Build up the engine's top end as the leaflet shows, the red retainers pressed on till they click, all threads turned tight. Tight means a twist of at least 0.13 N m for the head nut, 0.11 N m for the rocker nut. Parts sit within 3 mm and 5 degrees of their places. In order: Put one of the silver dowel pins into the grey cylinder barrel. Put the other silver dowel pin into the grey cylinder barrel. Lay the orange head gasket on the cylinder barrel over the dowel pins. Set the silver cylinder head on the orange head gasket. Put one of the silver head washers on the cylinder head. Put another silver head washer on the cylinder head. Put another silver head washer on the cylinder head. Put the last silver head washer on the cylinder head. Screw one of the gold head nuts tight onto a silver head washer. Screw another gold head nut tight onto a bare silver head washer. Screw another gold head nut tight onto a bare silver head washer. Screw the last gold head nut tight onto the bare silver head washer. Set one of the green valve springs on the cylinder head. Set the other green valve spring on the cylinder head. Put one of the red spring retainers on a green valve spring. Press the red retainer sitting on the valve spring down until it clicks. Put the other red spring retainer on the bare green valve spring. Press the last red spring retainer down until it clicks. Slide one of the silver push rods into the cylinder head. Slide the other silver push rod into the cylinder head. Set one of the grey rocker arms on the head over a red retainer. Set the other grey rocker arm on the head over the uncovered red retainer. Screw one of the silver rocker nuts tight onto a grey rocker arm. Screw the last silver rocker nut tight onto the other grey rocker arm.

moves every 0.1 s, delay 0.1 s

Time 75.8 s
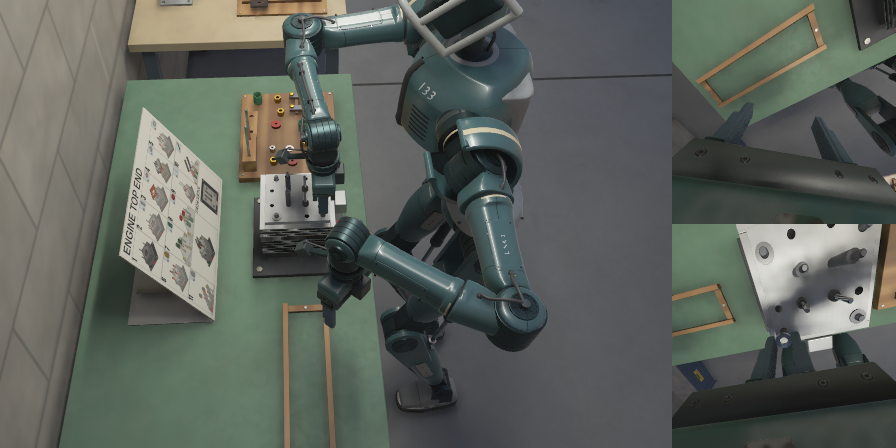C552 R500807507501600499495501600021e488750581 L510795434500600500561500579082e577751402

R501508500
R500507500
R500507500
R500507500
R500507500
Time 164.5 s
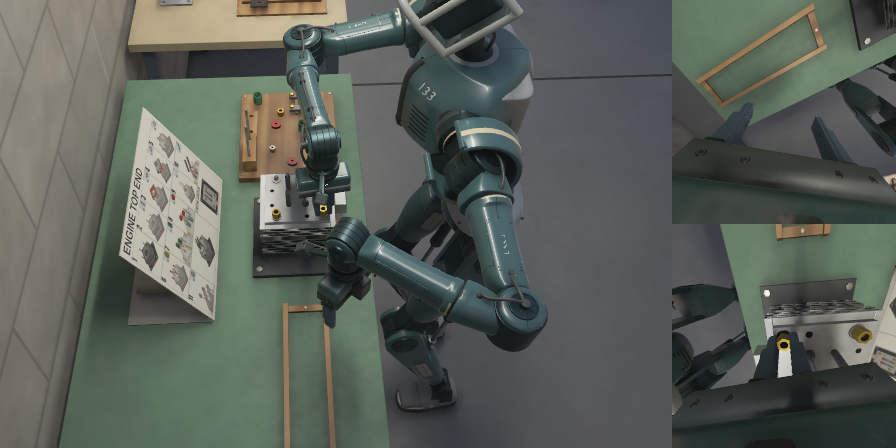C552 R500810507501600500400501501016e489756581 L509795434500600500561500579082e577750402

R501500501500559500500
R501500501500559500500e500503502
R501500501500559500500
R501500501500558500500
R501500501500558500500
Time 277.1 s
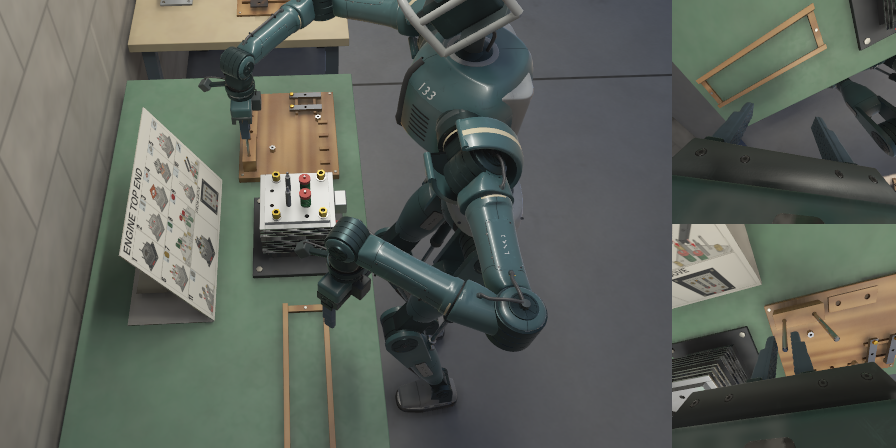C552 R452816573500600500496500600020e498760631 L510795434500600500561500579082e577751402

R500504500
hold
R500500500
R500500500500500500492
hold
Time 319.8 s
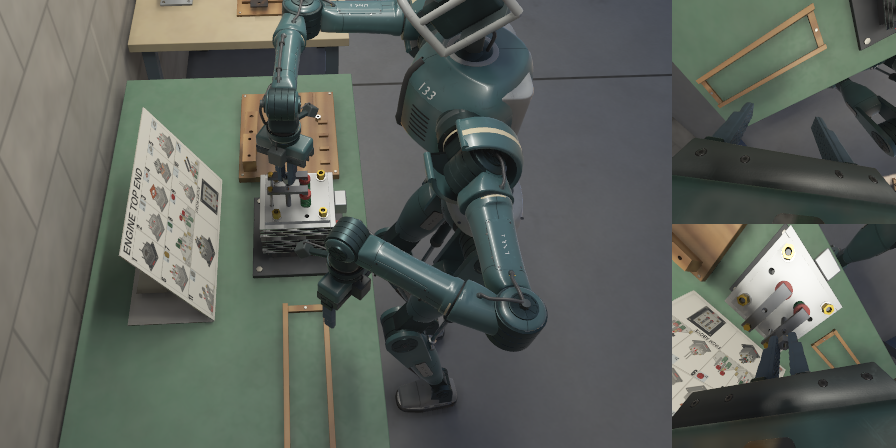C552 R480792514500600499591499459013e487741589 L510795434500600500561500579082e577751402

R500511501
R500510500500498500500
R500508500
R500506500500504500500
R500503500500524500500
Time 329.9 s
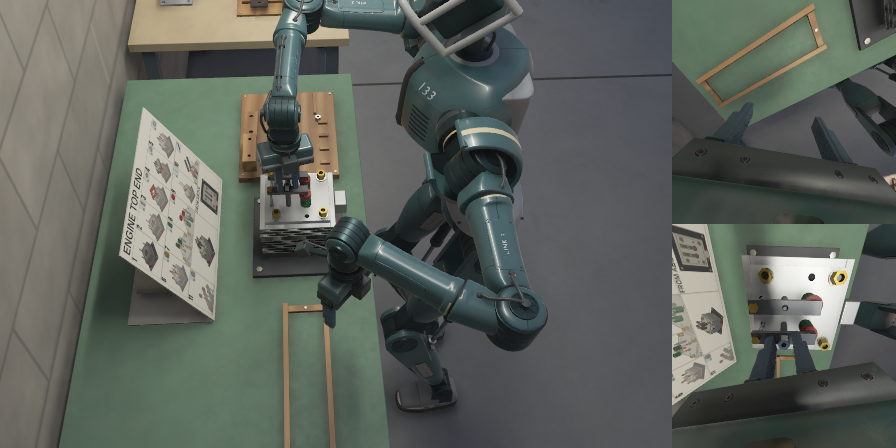C552 R480798514501600499595499530023e488737589 L510795434500600500561500579082e577751402

R499500500501452500500
R499500500500443500500
R500500500500442500500e500503501
R500500500500441500500
R500500499500441500500
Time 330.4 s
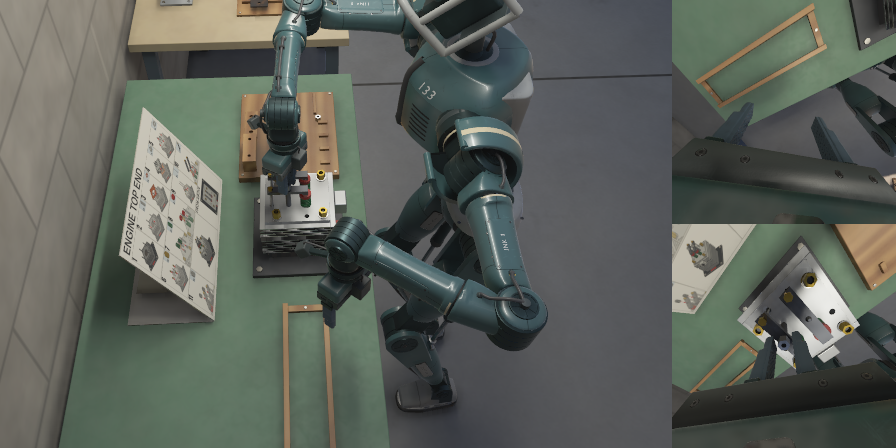C552 R480799514501600499526500596023e488739589 L510795434500600500561500579082e577751402

R500500499500441500500
R500500499500442500500e500501500
R500500499500441500500
R500500500500441500500
R501500500500441500500
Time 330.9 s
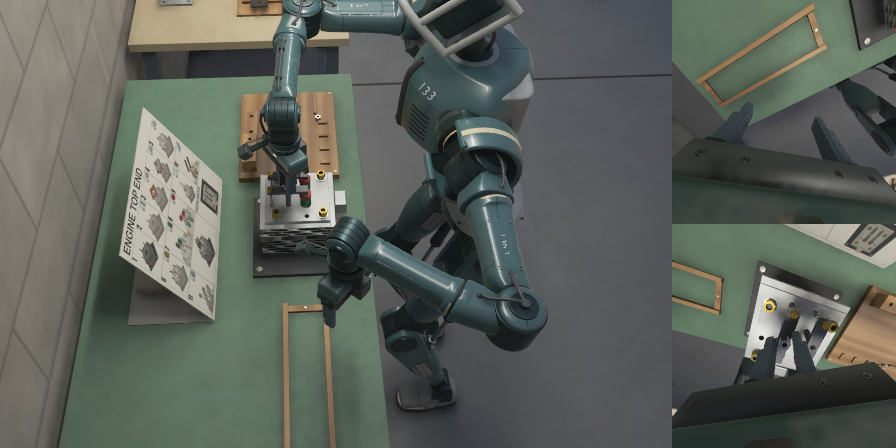C552 R480799514501600499426501568023e487741589 L510795434500600500561500579082e577751402

R500500500500441500500e500501500
R500500500500440500500
R501500500500441500500
R501500500500441501500
R500500500500442501500e500499500
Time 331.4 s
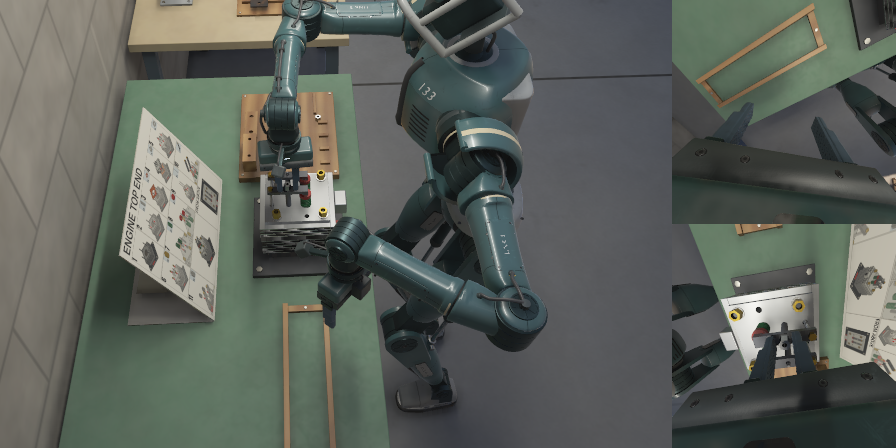C552 R481798514501600499406500466023e487743589 L510795434500600500561500579082e577751402

R500500500501442500500
R500500500501441500500
R501500500500440500500
R500500501500441500500e500500503
R500500501500442500500
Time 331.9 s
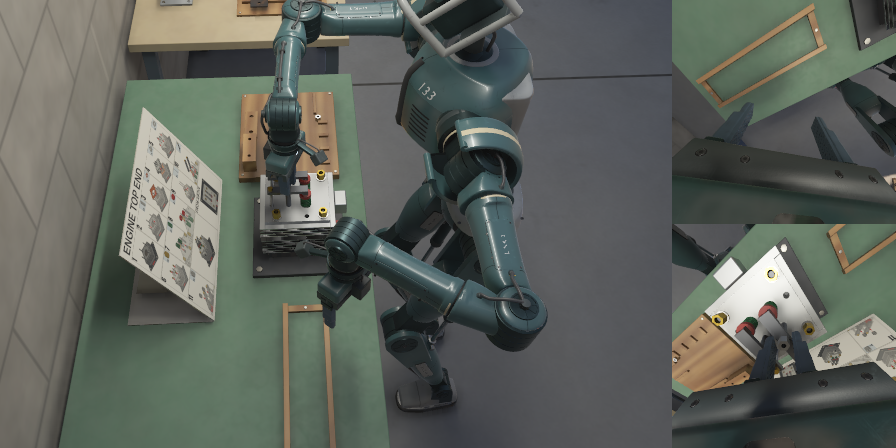C552 R481798514501600499487499401023e487743589 L510795434500600500561500579082e577751402

R500500501500441500500
R500500500500442500500
R500500500500445500492e500500500
R500500500500465500500
R500500500500488500492
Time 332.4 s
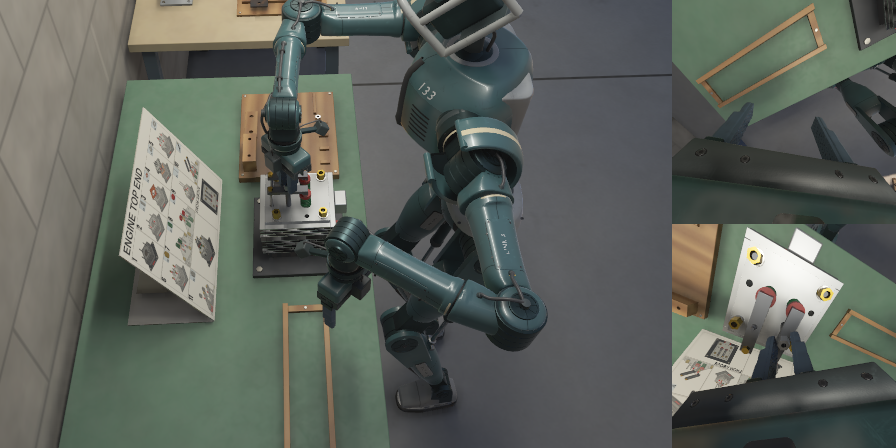C552 R480798514501600499573499431015e487744589 L510795434500600500561500579082e577751402

R500500500500498500494
hold
R500500500500500500494
R500500500500505500500
R500500499500525500500
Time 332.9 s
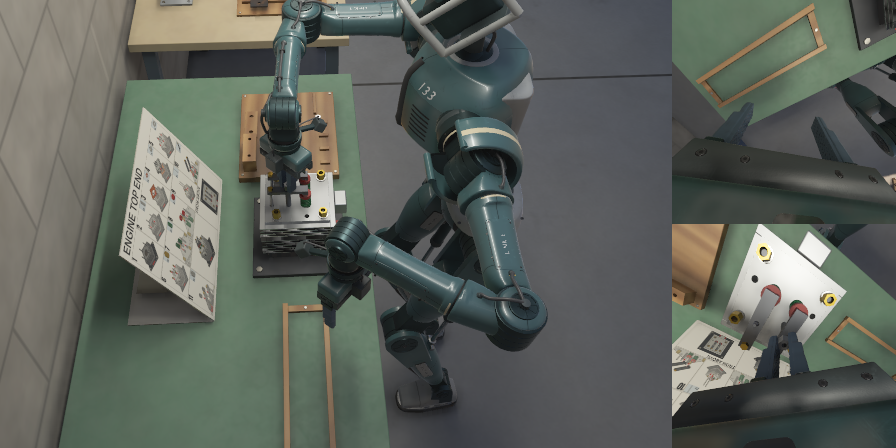C552 R480798514501600499572499431013e487744589 L510795434500600500561500579082e577751402

R501500499500546500500
R501500499500556500500e500498499
R500500499500558500500
R500500499500559500500e500497499
R500500499500560500500 Le499502500
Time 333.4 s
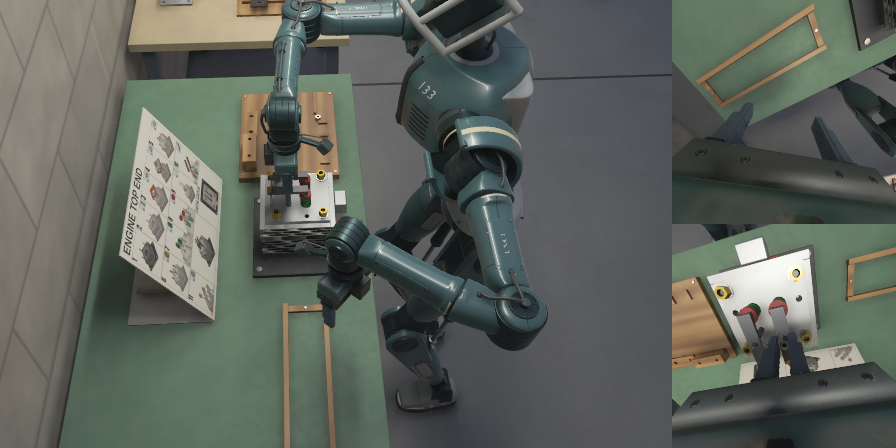C552 R481798514501600500483500401013e487743589 L510795434500600500561500579082e577750402

R500500499500559500500e500498499
R500500499500558500500 Le500503500
R500500500500559500500e500496500
R500500500500560500500
R500500500500559500500e500496499
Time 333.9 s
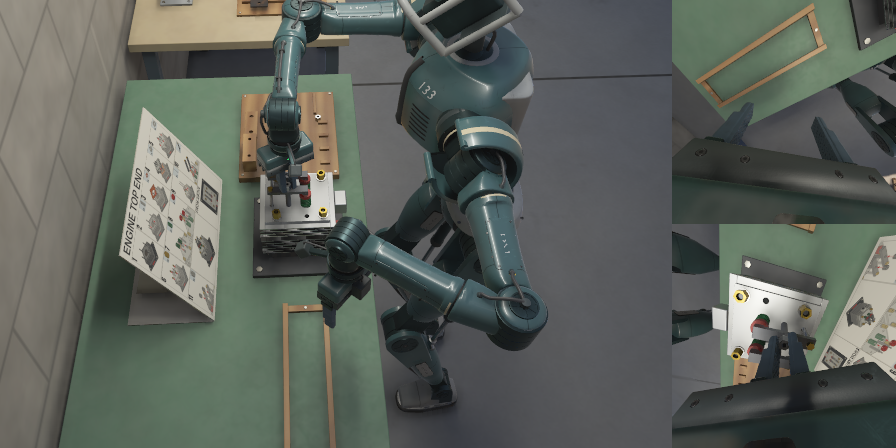C552 R480798514501600499405501470013e487742588 L509795434500600500561500579082e577750402

R500500500500559500500 Le499504500
R500500500500559500500e501496500
R500500500500559500500 Le500502500
R500500500500559500500
R500500500500558500500
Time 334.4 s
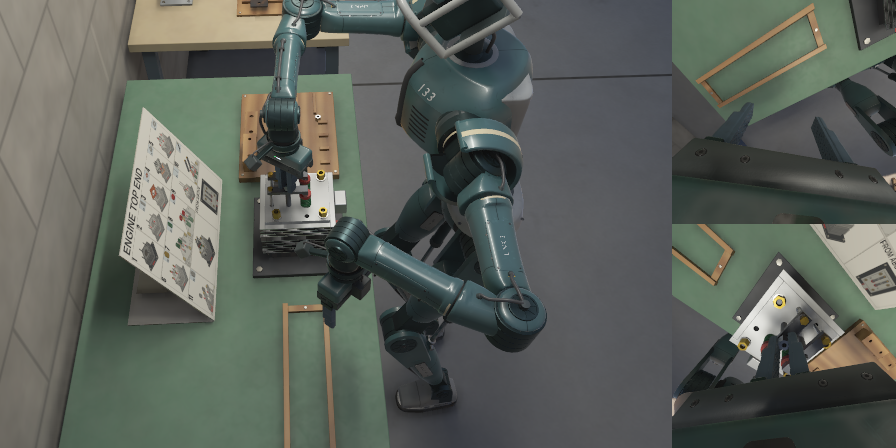C552 R480799514501600499429501570013e487740588 L509795434500600500561500579082e577751402

R500500500500560500500
R500500500500559500500
R500500500500559501500e500496500
R500500500500559501500
R501500500500559500500e501493501
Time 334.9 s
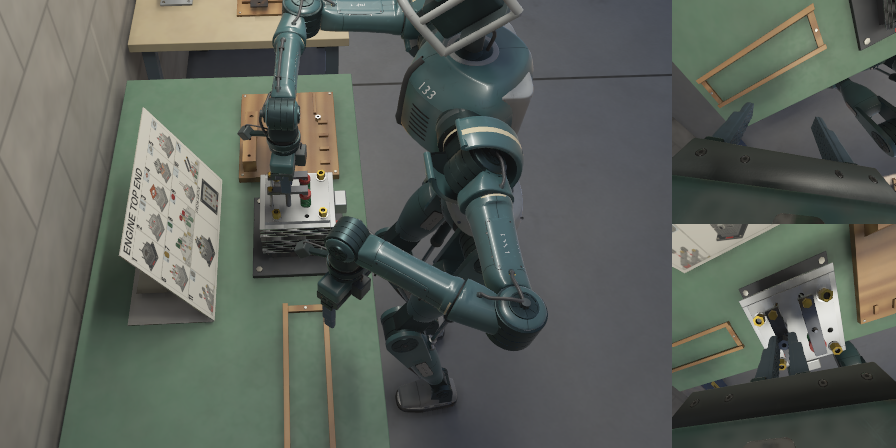C552 R480799514501600500529500596013e487739588 L509795434500600500561500579082e577750402

R501500500499560500500
R501500500500559500500
R501500500500555500510e501494501
R500500500500535500500
hold
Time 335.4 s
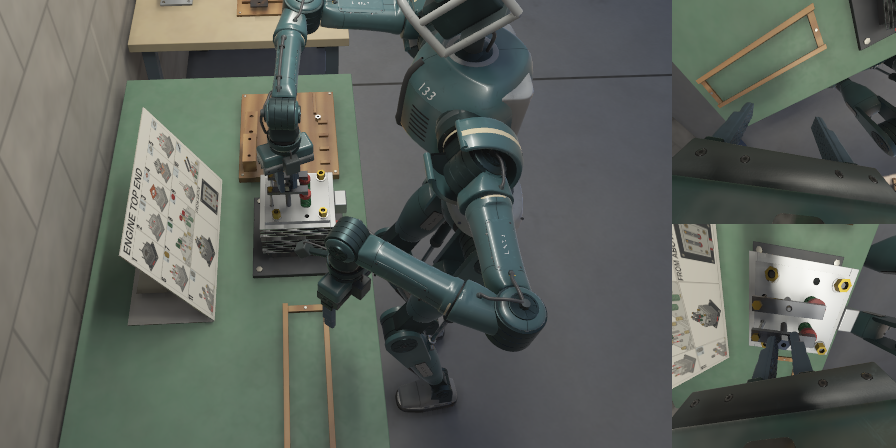C552 R480799514501600499595499532023e488736588 L510795434500600500561500579082e577751402

R500500500500502500500
R500500500
hold
hold
R500500500500476500500
R500500500500451500500
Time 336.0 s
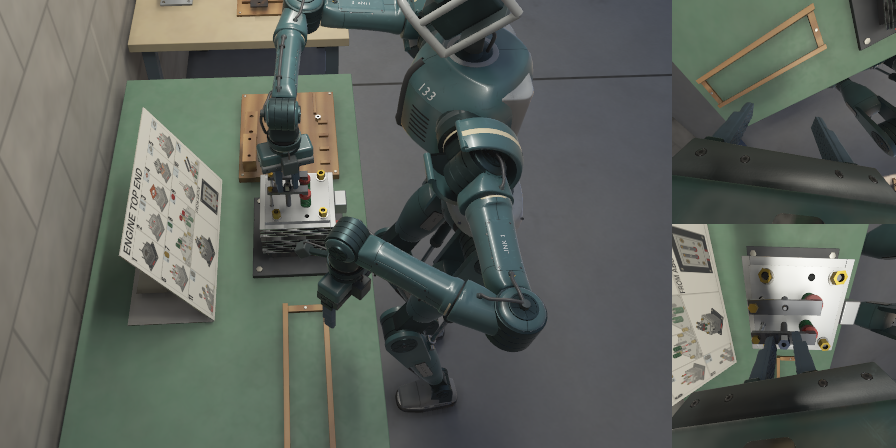C552 R480799514501600499594499534023e488737588 L510795434500600500561500579082e577751402

R499500500500442500500
R499500500500441500500e499504499
R500500500500441500500
R500500499500441500500
R500501499500441500500e500503499
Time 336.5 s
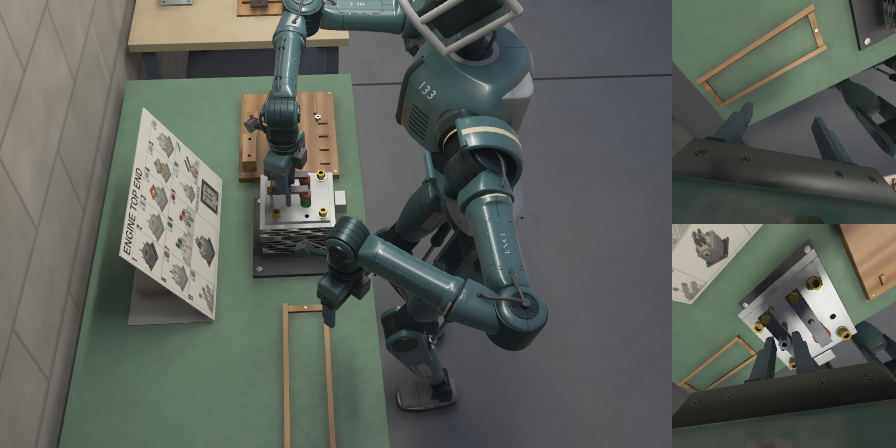C552 R480799514501600499516501599023e487740589 L510795434500600500561500579082e577750402

R500500499500441500500
R501500500500441500500
R501500500500441500500e500501500
R500500500500441500500
R500500500500441500500
